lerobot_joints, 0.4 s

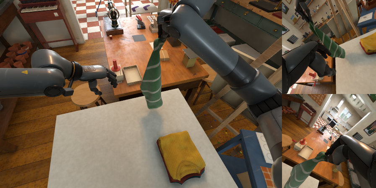R joints 52 41 -33 111 36 -83 42, 648 -89 1282, 23 5 -97, 94 25 24, 1, tips 17 35 125, 24 52 125, 6 53 125, -13 48 121. L joints 96 95 -111 138 79 -18 12, 484 145 1142, 9 -13 -99, -58 80 -16, 50, tips 17 -13 124, 27 -80 124, 6 -80 124, -16 -80 121. Torso joints 812. Base. Head 0 52. Camera 125 0 1560, 62 0 -79, 0 -100 0
{"right_j1.pos": 52.3, "right_j2.pos": 41.1, "right_j3.pos": -32.5, "right_j4.pos": 111.3, "right_j5.pos": 36.3, "right_j6.pos": -82.8, "right_j7.pos": 41.6, "right_grip.pos": 1, "right_thumb_x.pos": 16.7, "right_thumb_y.pos": 35.4, "right_thumb_z.pos": 124.7, "right_index_x.pos": 23.9, "right_index_y.pos": 51.9, "right_index_z.pos": 125.4, "right_middle_x.pos": 5.6, "right_middle_y.pos": 53.0, "right_middle_z.pos": 125.1, "right_ring_x.pos": -12.6, "right_ring_y.pos": 47.7, "right_ring_z.pos": 121.3, "left_j1.pos": 96.0, "left_j2.pos": 95.0, "left_j3.pos": -111.0, "left_j4.pos": 138.3, "left_j5.pos": 79.3, "left_j6.pos": -18.1, "left_j7.pos": 11.8, "left_grip.pos": 52, "left_thumb_x.pos": 16.9, "left_thumb_y.pos": -13.4, "left_thumb_z.pos": 123.6, "left_index_x.pos": 26.6, "left_index_y.pos": -80.2, "left_index_z.pos": 124.4, "left_middle_x.pos": 5.6, "left_middle_y.pos": -80.1, "left_middle_z.pos": 124.5, "left_ring_x.pos": -15.5, "left_ring_y.pos": -79.8, "left_ring_z.pos": 121.3, "t1.pos": 812.1, "forward.pos": 0.0, "left.pos": 0.0, "turn_left.pos": 0.0, "pan.pos": -0.1, "tilt.pos": 51.9}

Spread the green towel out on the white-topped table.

{"right_j1.pos": 51.9, "right_j2.pos": 41.3, "right_j3.pos": -32.8, "right_j4.pos": 111.5, "right_j5.pos": 36.0, "right_j6.pos": -82.5, "right_j7.pos": 41.7, "right_grip.pos": 0, "right_thumb_x.pos": 18.5, "right_thumb_y.pos": 56.2, "right_thumb_z.pos": 117.7, "right_index_x.pos": 22.9, "right_index_y.pos": 39.0, "right_index_z.pos": 120.4, "right_middle_x.pos": 5.6, "right_middle_y.pos": 46.9, "right_middle_z.pos": 122.5, "right_ring_x.pos": -12.2, "right_ring_y.pos": 48.3, "right_ring_z.pos": 121.2, "left_j1.pos": 95.7, "left_j2.pos": 94.8, "left_j3.pos": -111.5, "left_j4.pos": 138.3, "left_j5.pos": 77.9, "left_j6.pos": -17.5, "left_j7.pos": 12.7, "left_grip.pos": 52, "left_thumb_x.pos": 16.8, "left_thumb_y.pos": -13.5, "left_thumb_z.pos": 123.6, "left_index_x.pos": 26.5, "left_index_y.pos": -81.1, "left_index_z.pos": 125.1, "left_middle_x.pos": 5.6, "left_middle_y.pos": -80.1, "left_middle_z.pos": 124.4, "left_ring_x.pos": -16.0, "left_ring_y.pos": -79.9, "left_ring_z.pos": 121.3, "t1.pos": 819.7, "forward.pos": 0.0, "left.pos": 0.0, "turn_left.pos": 0.0, "pan.pos": 0.1, "tilt.pos": 51.9}
